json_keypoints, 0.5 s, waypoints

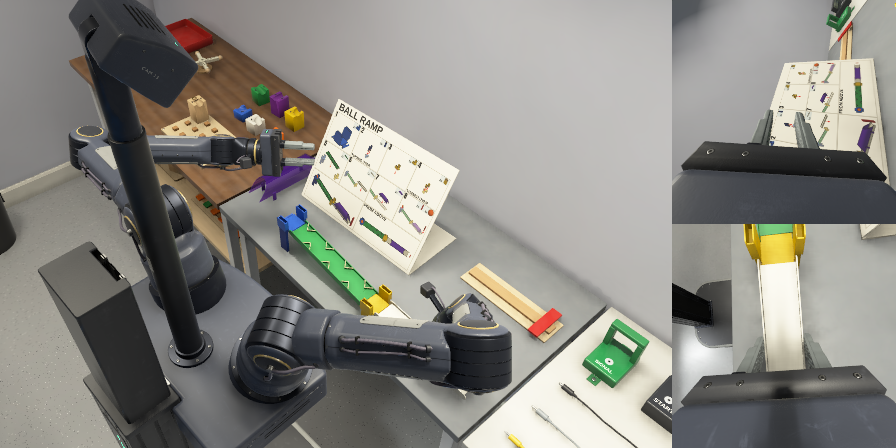R 394 -254 837, 1 48 -88, 100 -3 0, 53. L 494 223 1044, 66 -75 1, -18 -18 -97, 30. Base. Camera -299 -722 2015, 48 52 -70, 73 -69 -1
{"right": {"points": [392.2, -311.6, 942.0, 357.0, -252.7, 837.0, 430.0, -254.7, 836.8]}, "left": {"points": [415.0, 313.9, 1042.2, 489.1, 218.9, 1019.2, 498.4, 227.8, 1068.0]}, "base": [0.0, 0.0, 0.000]}

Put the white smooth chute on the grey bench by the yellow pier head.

{"right": {"points": [392.2, -307.5, 935.7, 348.5, -249.0, 830.3, 438.5, -251.4, 830.2]}, "left": {"points": [414.8, 314.0, 1042.2, 488.8, 218.9, 1019.3, 498.1, 227.8, 1068.1]}, "base": [0.0, 0.1, 0.000]}
